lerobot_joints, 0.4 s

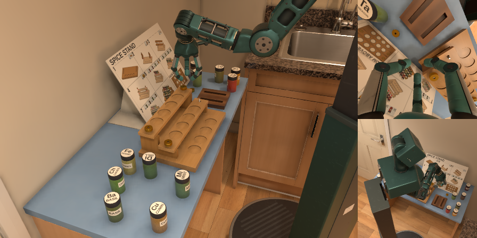R joints -44 23 82 -38 -93 -112, 447 264 131, 0 0 -100, -86 51 0, 34, tips 0 -25 152, 22 13 152, -22 13 152. Torso joints 829. Base. Camera -497 797 680, 73 -38 -57, -48 -88 -3
{"j1.pos": -44.4, "j2.pos": 23.5, "j3.pos": 82.3, "j4.pos": -38.4, "j5.pos": -92.9, "j6.pos": -111.9, "grip.pos": 23, "thumb_x.pos": 0.0, "thumb_y.pos": -24.8, "thumb_z.pos": 152.1, "index_x.pos": 21.7, "index_y.pos": 12.5, "index_z.pos": 152.5, "middle_x.pos": -22.0, "middle_y.pos": 12.7, "middle_z.pos": 152.1, "t1.pos": 829.2, "forward.pos": 0.0, "left.pos": 0.0, "turn_left.pos": 0.0}

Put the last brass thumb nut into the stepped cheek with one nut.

{"j1.pos": -33.0, "j2.pos": 22.0, "j3.pos": 79.6, "j4.pos": -29.5, "j5.pos": -74.4, "j6.pos": -131.3, "grip.pos": 23, "thumb_x.pos": 0.0, "thumb_y.pos": -24.9, "thumb_z.pos": 152.0, "index_x.pos": 21.9, "index_y.pos": 12.5, "index_z.pos": 152.4, "middle_x.pos": -22.2, "middle_y.pos": 12.6, "middle_z.pos": 152.1, "t1.pos": 829.2, "forward.pos": 0.2, "left.pos": 0.0, "turn_left.pos": 0.0}
